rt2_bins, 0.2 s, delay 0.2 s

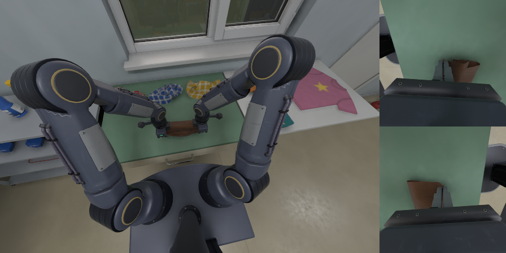R 368 -132 776, 0 0 -100, -100 4 0, 3. L 379 74 774, 0 0 -100, 100 -4 0, 2. Base. Head -10 60. Camera 37 -12 1432, 49 -9 -87, -18 -98 0

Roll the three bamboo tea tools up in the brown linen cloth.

0 129 128 136 128 128 128 247 128 128 138 128 126 126 248 128 128 128 128 128
